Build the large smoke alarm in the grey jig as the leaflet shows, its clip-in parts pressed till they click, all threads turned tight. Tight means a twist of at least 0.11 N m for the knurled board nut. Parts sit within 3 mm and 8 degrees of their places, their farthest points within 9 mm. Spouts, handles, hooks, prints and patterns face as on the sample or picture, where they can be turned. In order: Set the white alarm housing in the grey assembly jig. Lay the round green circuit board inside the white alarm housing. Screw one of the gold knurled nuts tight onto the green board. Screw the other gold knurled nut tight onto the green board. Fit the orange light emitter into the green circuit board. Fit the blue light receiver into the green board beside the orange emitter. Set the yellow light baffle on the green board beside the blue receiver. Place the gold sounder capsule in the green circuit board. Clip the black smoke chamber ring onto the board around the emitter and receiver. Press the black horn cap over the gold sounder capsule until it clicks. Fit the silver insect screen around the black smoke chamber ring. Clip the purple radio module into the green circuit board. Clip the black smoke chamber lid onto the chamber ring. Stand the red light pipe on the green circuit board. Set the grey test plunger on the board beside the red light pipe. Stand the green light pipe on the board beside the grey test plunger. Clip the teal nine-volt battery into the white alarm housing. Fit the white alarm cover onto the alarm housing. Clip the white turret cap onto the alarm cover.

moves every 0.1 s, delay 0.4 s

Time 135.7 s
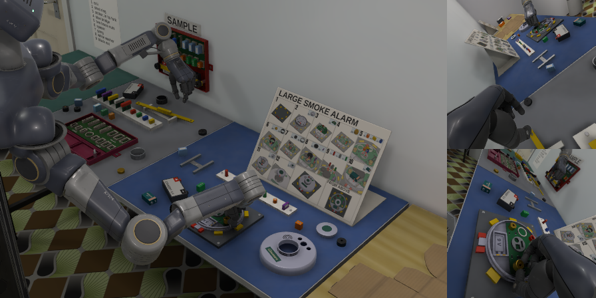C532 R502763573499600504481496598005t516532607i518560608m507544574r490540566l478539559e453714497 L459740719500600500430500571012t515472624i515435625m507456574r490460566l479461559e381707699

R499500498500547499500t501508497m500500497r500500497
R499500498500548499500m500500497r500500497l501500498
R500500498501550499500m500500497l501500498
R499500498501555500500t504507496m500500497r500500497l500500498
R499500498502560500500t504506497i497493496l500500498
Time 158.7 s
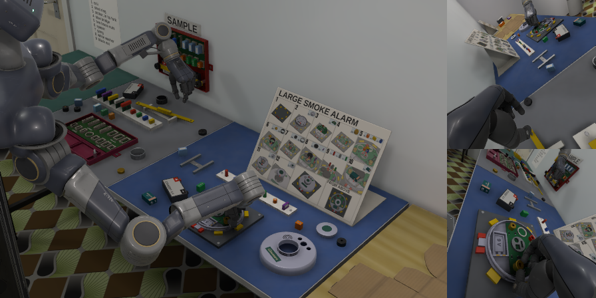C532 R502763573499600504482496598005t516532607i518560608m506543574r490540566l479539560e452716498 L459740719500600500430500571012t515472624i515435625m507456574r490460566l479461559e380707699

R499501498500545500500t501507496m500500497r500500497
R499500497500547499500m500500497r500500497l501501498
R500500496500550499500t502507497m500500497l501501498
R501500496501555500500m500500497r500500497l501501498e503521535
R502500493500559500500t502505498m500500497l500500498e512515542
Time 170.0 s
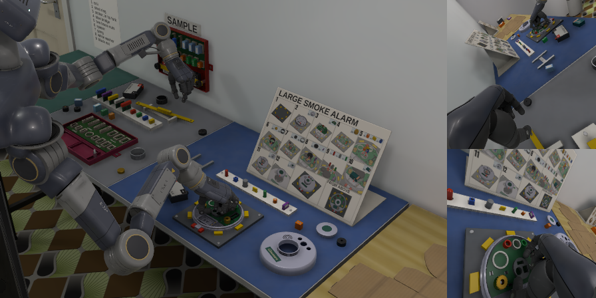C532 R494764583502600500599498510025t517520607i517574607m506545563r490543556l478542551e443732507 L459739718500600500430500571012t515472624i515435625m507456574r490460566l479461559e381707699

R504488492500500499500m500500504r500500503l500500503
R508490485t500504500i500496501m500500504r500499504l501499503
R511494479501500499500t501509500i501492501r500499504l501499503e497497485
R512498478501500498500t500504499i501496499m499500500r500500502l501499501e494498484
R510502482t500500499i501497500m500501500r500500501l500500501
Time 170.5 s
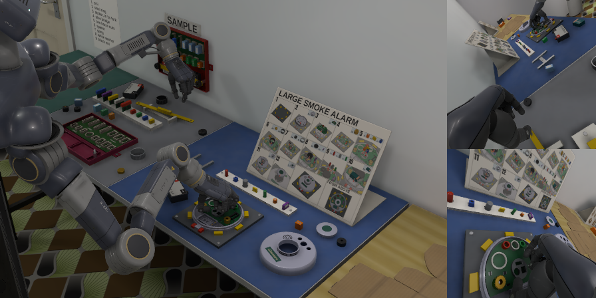C532 R494761583502600500599498510025t517519607i516575607m506543571r490541562l478540556e444732507 L458739718500600500430500571012t515472624i515435625m507456574r490460566l479461559e381707699

R506506487t500504500i500496500
R503508493t500501499i501493498m500500499r500500499l500500499
R501508497t500501500i500497500m500499500r500500501l501500500
Rt500502500i500499500
R499501499t500502500i500498500r500500501
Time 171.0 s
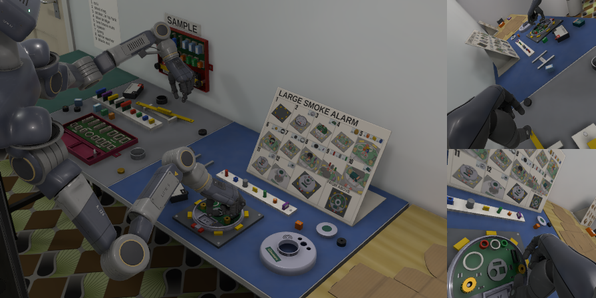C532 R500759574504600501599496510018t517524606i517570607m506543574r490540565l479539559e441731500 L459739718500600500430500571012t515472624i515435625m507456574r490460566l479461559e381707699

R499500499t501509497i502491496m500500498r500500497l500500498
Rt500501500i500499500m500501500r500500499l499500500
R499500499500496500500t500500501i499503501
R500500499500478500500t500498501r500500502l500500501
R501500499500460500500t500499501m500500501r500500501e496484470
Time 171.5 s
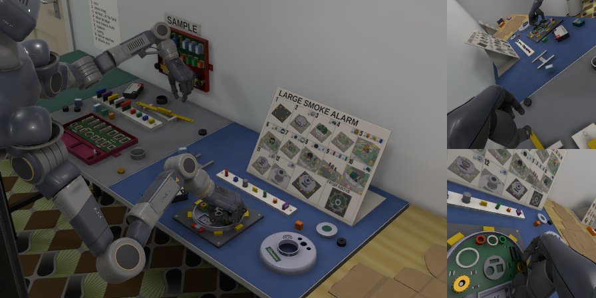C532 R501762572504600501599496510012t517527606i518565607m506543574r490540566l479539560e439732499 L459739718500600500430500571012t515472624i515435625m507456574r490460566l479461559e381707699

R500499499500454500500
R500499499501454500500
R500499500501455500500
R501498500501457500500
R501499501501457500500i500500501
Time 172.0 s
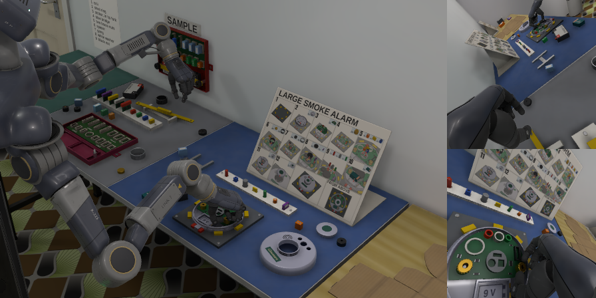C532 R501763572504600501591496540010t517529606i518565607m506544574r490540566l478539559e438729493 L458739719500600500430500571012t515472624i515435625m507456574r490460566l479461559e381707699

R500499501501455500500
R499499501501453500500
R499500501501451500500
R499500501501454499500e530482537
R499500501501472499500
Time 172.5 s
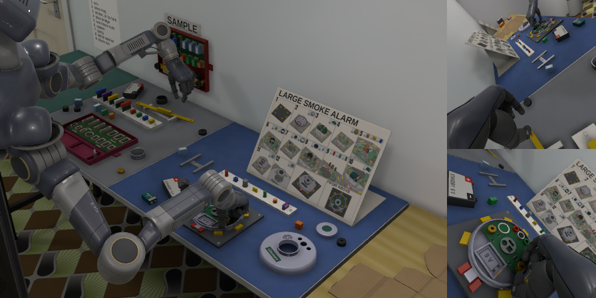C532 R501763573501600503532497595011t517529607i517565607m506544574r490540566l478539559e444718487 L459739718500600500430500571012t515472624i515435625m507456574r490460566l479461559e381707699

hold
hold
hold
hold
R499500499
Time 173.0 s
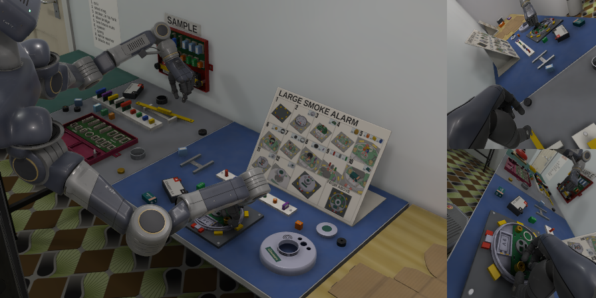C532 R501763574498600504456495590010t517529606i518565608m506544574r490540566l478539559e457711502 L459740719500600500430500571012t515472624i515435625m507456574r490460566l479461559e381707699

R499501498
hold
hold
Rt501500501i500499500
Rt501504501i501494500
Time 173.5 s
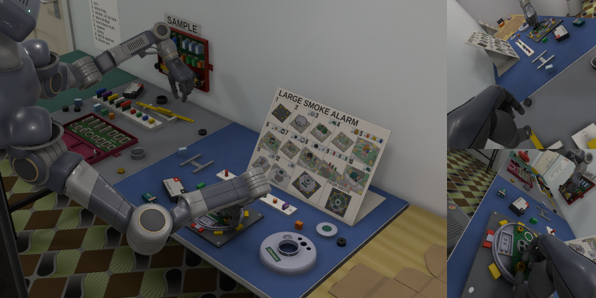C532 R501763573498600504456495590010t517529606i518565608m506544574r490540566l478539559e457711502 L458739718500600500430500571012t515472624i515435625m507456574r490460566l479461559e381707699

R499500499
Rt500504500
Rt500500499i500498498
Rt501504497i501495496m500500497r500501498l501500498
Rt501507496i501491495r500500497
R499499499500508500500m500500497l501500497
R499499499500521500500t501509497i502491496m500500497r500500497
R499500498500529500500t501508497i502493497m500500497r500500497l501500497e483510477
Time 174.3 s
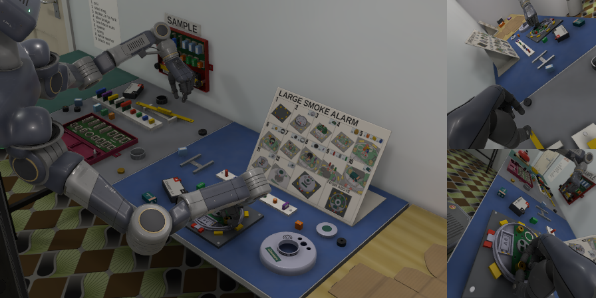C532 R501763573498600504456496590006t517532607i518561609m506544574r490540566l478539559e456711502 L459739718500600500430500571012t515472624i515435625m507456574r490460566l479461559e381707699

R499500498500531500500t501505498i501495498m500500497r500500497
R499500498500531500500t501504498i500496498m500500497r500500497l500500498
R499500499501531500500t502505498i500495498m500500497r500500497l500500498
R500500499501532500500m500500497l500500498e485504484
R500500499500532500500t502503499i500496499m500500497r500501498l500501498
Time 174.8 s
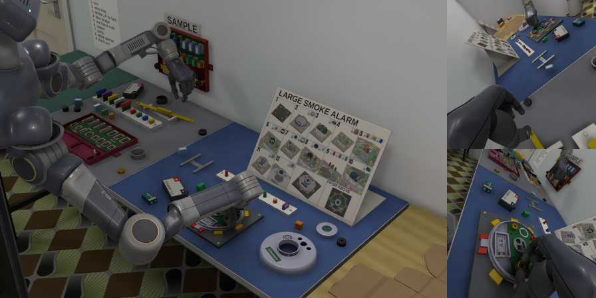C532 R501763573499600504481496598005t517533606i519560608m506544570r490540562l479539556e452714496 L459739718500600500430500571012t515472624i515435625m507456574r490460566l479461559e381707699

R500500499500531500500t502504498
R500500499500532500500t502506497i500495498m500501498
R500500498500532500500i501494497r499501499l500501499
R500501498500532500500t502508496i501493497
R500501498500533500500t503509495i501492496r499501499l500501499
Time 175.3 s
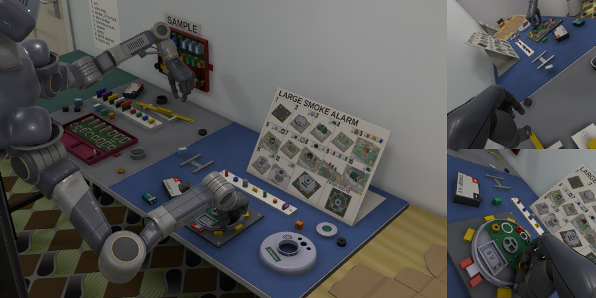C532 R501763573502600504539496592004t516533606i519560608m506544565r491540558l479539552e443718486 L458739718500600500430500571012t515472624i515435625m507456574r490460566l479461559e381707699

R500501498500534501500r500501499
R499501499501536501500r500502499
R498501500501537501500e506514527
R498501501501539501500
R498501501502540501500
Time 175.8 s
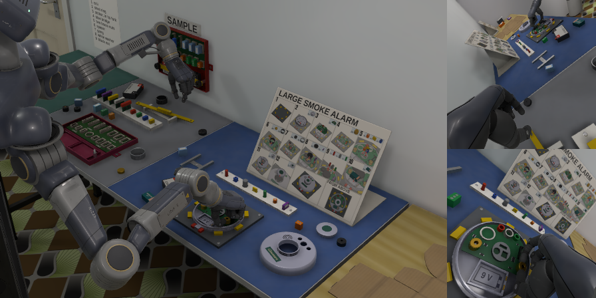C532 R501763572505600502581495558004t516533606i522559608m506545563r490541557l478541551e439724488 L458739718500600500430500571012t515472624i515435625m507456574r490460566l479461559e381707699

R499501499501538501500t504509495e513506534
R499501499500535502500t504508496i500493497
R499501498500526501500
hold
R499501499499504501500t502508496
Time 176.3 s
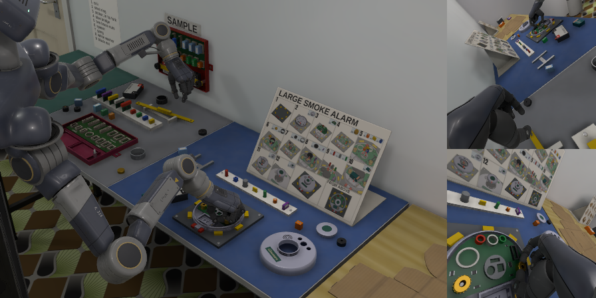C532 R501763572506600500600494502005t517533606i519560608m506545563r490543556l478541551e441731500 L458739718500600500430500571012t515472624i515435625m507456574r490460566l479461559e381707699

R499500499499501501500
Ri501494497
Rt500504499i500497499
Rt500499500i500500501
Rt500498500i500502500
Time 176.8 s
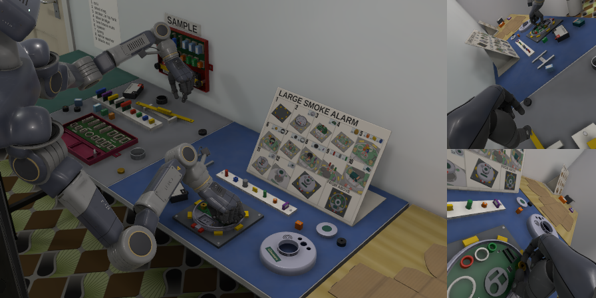C532 R500763572505600499594495466005t519533606i518560608m506545563r490543556l478541551e444732510 L458739718500600500430500571012t515472624i515435625m507456574r490460566l479461559e381707699

Rt500497501i500503500
Rt500496501i500503499
Rt500498500
Ri500502500m500499504r500500503l501498502
Rt499501499m500500506r500499504l500498505
R500500499500486500500m500500506r500496505
R501500499500465500500m500500506r500498505e489496466
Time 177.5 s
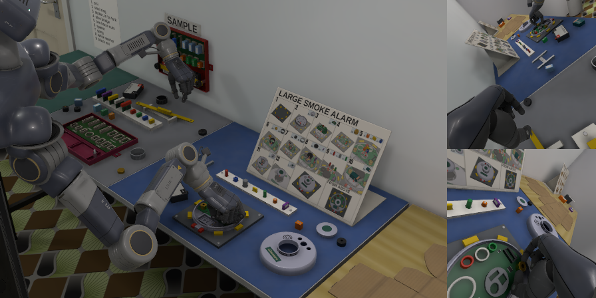C532 R500763572504600498594495466009t519530607i518563608m506545563r490543556l478541551e445732510 L458739718500600500430500571012t515472624i515435625m507456574r490460566l479461559e381707699

R501499498500452500500m500499505r500500504l501500502
R500497498501448500500m500499504r500501504e487485456
R500497499501449500500r500500502l501500502
R500498500501453500500r500500502
R500498501501456500500r500499501l500500502
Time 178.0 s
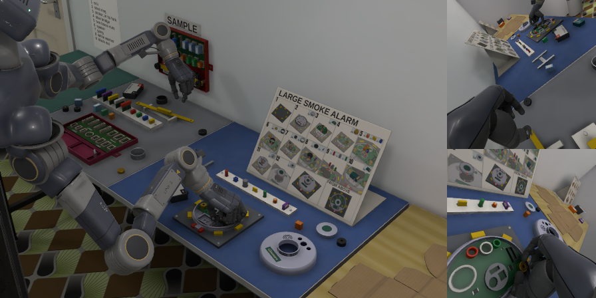C532 R501764572504600499599496490010t518529606i518565608m506544570r490540561l478539556e442731503 L459740719500600500430500571012t515472624i515435625m507456574r490460566l479461559e381707699

R498498503501457500500i500499499l500500502
R496499504501458500500
R494499506500457501500
R492500507500455501500
R489500509500451501500i500499499
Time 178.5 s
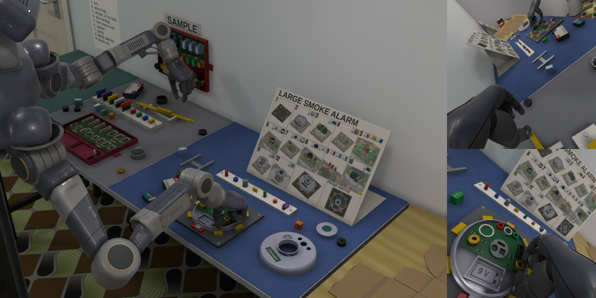C532 R502763571503600502569496572010t518529606i517566608m506543574r490541565l479539558e440720485 L459739718500600500430500571012t515472624i515435625m507456574r490460566l479461559e381707699

R496500503500449499500
R499500502501456500500i500500501e529484538
R500500500501476500500
hold
hold
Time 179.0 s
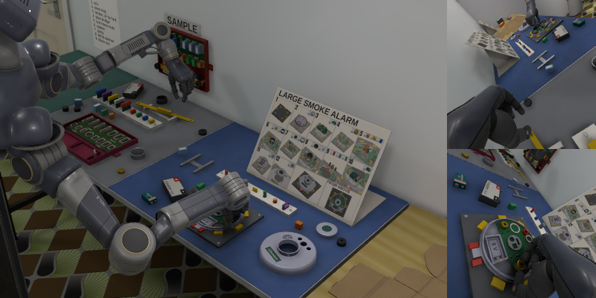C532 R501763572500600504495496600010t518530606i518565607m506543574r490540566l479539559e450714492 L458739718500600500430500571012t515472624i515435625m507456574r490460566l479461559e381707699

Rt500504501i501494500
hold
Rt500504500
Rt500499499i500498499
Rt500503498i500495497m500500499r500500499l500500499
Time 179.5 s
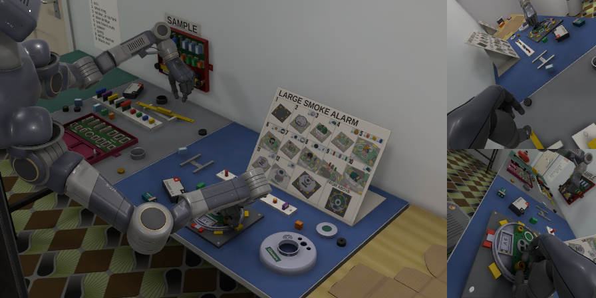C532 R501763573498600504456495590009t518530606i518565608m506543574r490540566l479539559e457710502 L459739718500600500430500571012t515472624i515435625m507456574r490460566l479461559e381707699

Rt500507496i501492495m500500497r500500497l501500497
R499500499500504500500t501509496i502491495
R500500499500516500500t501509496i502491496m500500497r500500497
R500500498500527500500m500500497r500500497l501500498
R499500498500531500500t501509496m500500497l500500498e481509475
R499500498500532500500m500500497r500500497l500500498
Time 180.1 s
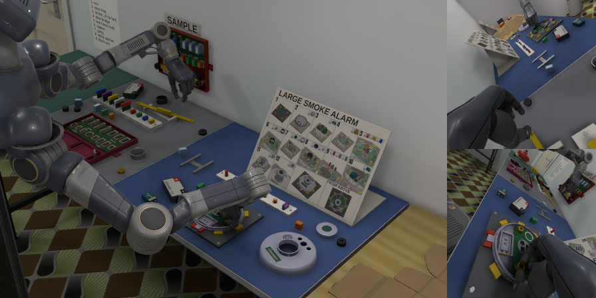C532 R501763573498600504456495590004t518532606i518560608m507543573r490540565l479539558e457710501 L459739718500600500430500571012t515472624i515435625m507456574r490460566l479461559e381707699

R499500498500532500500m500500497r500500497l500500498
R499500498501531500500e485504483
R499500499501531500500m500500497r500501498l500501498
R499500499500532500500
R499501499500532501500
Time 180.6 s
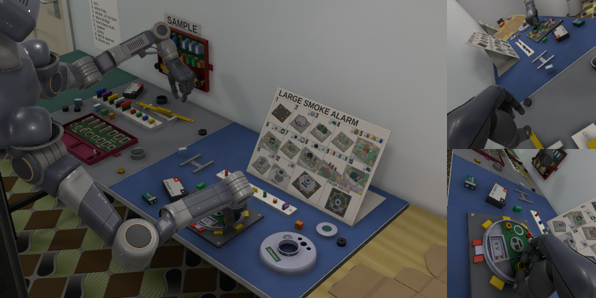C532 R501763573500600504501496600004t517533606i519560608m507543568r490540560l479539555e449714491 L458739718500600500430500571012t515472624i515435625m507456574r490460566l479461559e381707699

R499501498500531501500t502508496m500501499r499501499l500501499
R499501498500531500500t503508496i501492496m500501499
R499501499500532500500i500492496l500501499
R499501499500533500500m500501499r500501499l500501499
R499501500500534500500e502517521
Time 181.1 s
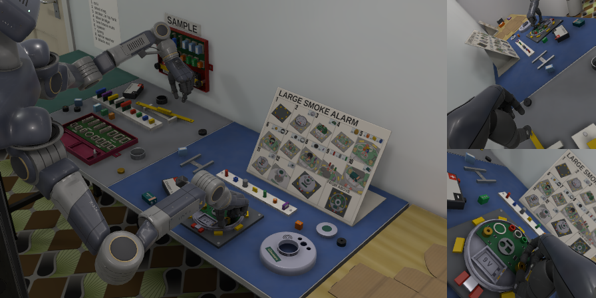C532 R501763572503600504556495582004t516533606i519560608m507543564r490541558l479540552e442716484 L458739718500600500430500571012t515472624i515435625m507456574r490460566l479461559e381707699

R499501500500534501500t501507497r500502499
R499501499500534501500i501493497
R499501499500533500500e511509529
R499501499499532500500
R499501499499532501500
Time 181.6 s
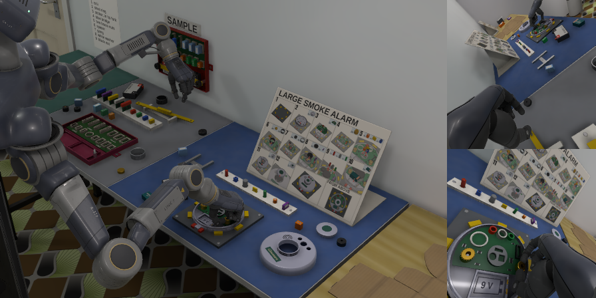C532 R501763572505600502592495538005t518533606i518560608m507545563r490542556l478542551e440725490 L458739718500600500430500571012t515472624i515435625m507456574r490460566l479461559e381707699

R499501499499528501500
R499501499500515500500i501494497
R499501499500505500500
hold
R500501498499500501500
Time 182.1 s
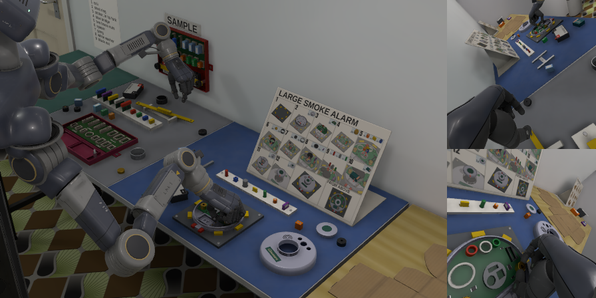C532 R501763572505600500598495479005t517533607i518560608m507545563r490543556l478542551e445730505 L458739718500600500430500571012t515472624i515435625m507456574r490460566l479461559e381707699

hold
hold
Rt501504498i501496498
Rt500501500i500499500
Rt500499500i500501500
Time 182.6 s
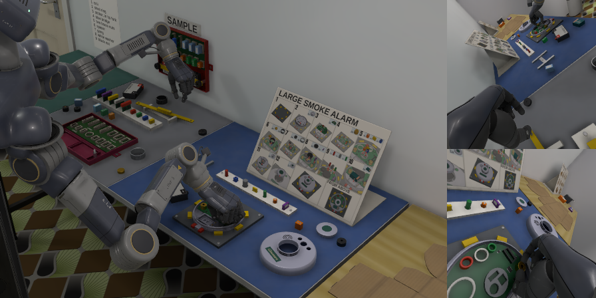C532 R501763572505600499594495466005t517533606i518560608m507545563r490543556l478542551e446730509 L458739718500600500430500571012t515472624i515435625m507456574r490460566l479461559e381707699

Rt500497501i500503500
R499500499t500496500i500504500
hold
Ri499502500m500500501
Rt500500499i499502500m500499502r500499501l500499501
R500500499500492500500t500501500e499497491
R501499499500472500500m500500501
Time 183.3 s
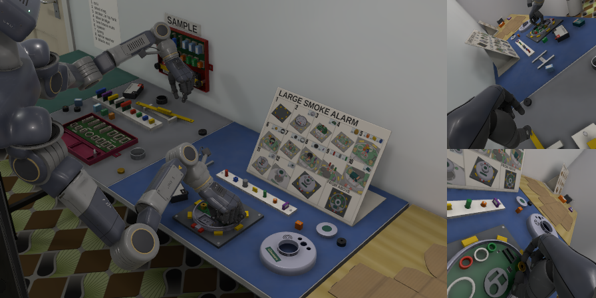C532 R501763572504600498594495466010t517529607i518563608m507545563r490543556l478542551e446730509 L459739718500600500430500571012t515472624i515435625m507456574r490460566l479461559e381707699

R501499498500455500500r500500501e486492457
R500498498501448500500m500500502r500500502l501500501
R500498499501448500500m500499505r500498503l500500503e491478460
R500498500501451500500m500500506r500497504l501499503
R500498500500455500500i500499500m500500506r500497504l500499502
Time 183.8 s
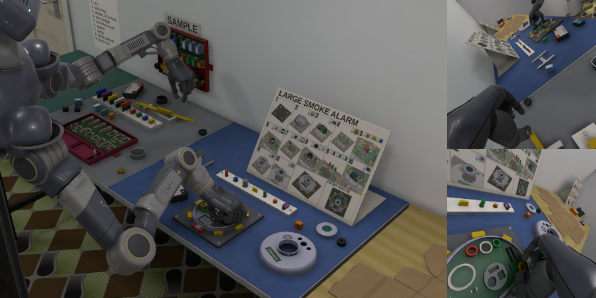C532 R501763572504600499600496493011t518529607i517565608m507544564r490542557l478541552e445729504 L459740719500600500430500571012t515472624i515435625m507456574r490460566l479461559e381707699

R499498502501458500500m500500504r500500502l500500502
R498499503501460500500r500500502l500500502
R496499505501460501500i501498499r500501501
R493499506500457501500r500500502
R490500508500454501500r500501501l501500501
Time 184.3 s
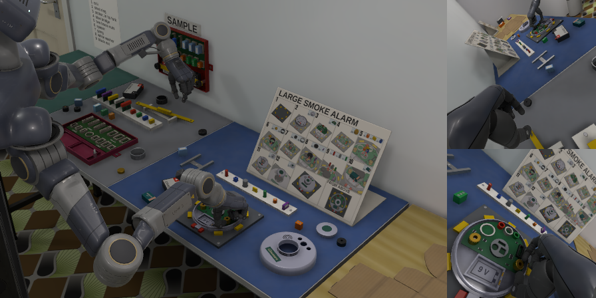C532 R502763571503600502567497574011t518529607i517566609m507544571r490539562l478540555e441718485 L459739718500600500430500571012t515472624i515435625m507456574r490460566l479461559e381707699

R491501507500451500500i500500499r500501501
R497501502500450499500r500501501
R499500501501465500500i499500500r500500501l500499501e522488532
R500500500501486500500
Rm500500501
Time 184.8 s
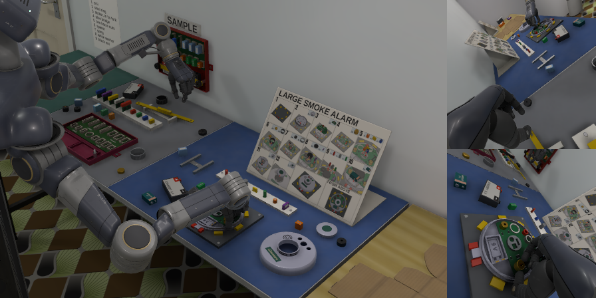C532 R501763573500600504495496600010t517529607i518564608m507544573r490540564l478540557e449712490 L458739718500600500430500571012t515472624i515435625m507456574r490460566l479461559e381707699

Rt500502500i500498500m500500502r500500501l500500502
Rt500505500i501495500
hold
hold
Rt500500499i500498499m500500499l501500499
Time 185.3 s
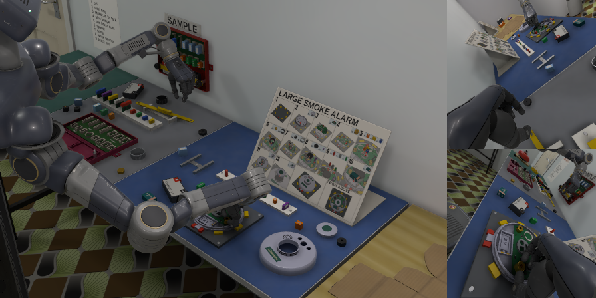C532 R501763573499600504456495590009t518530606i518564608m507544573r490540565l478539558e457709501 L459739718500600500430500571012t515472624i515435625m507456574r490460566l479461559e381707699

Rt501504497i501495497m500500497r500500498l501500498
Rt501507495i501492495r500500497l501500497
R499500499500510500500m500500497
R500500498500523500500t500509496i501491496m500500497r500500497l501500497
R499500497500530500500m500500497r500500497e483508475
R499500498500532500500m500500497l500500498
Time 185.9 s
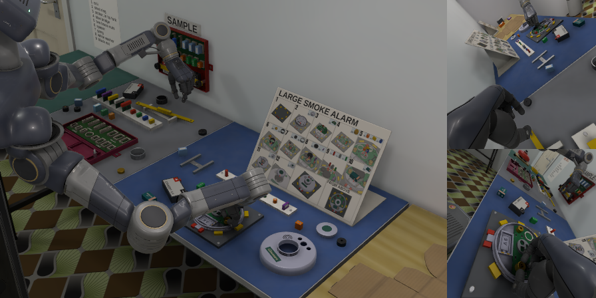C532 R501763573499600504456496590005t518533606i518560607m507544573r490540565l479539559e457709501 L459739718500600500430500571012t515472624i515435625m507456574r490460566l479461559e381707699

R499500498500532500500m500500497r500500497l500500498
R500500499501531500500
R500500499501531500500t502509496m500500497r500501497l500501498e488499484
R499500498500531500500
R499501498500531501500m500500497l500501498
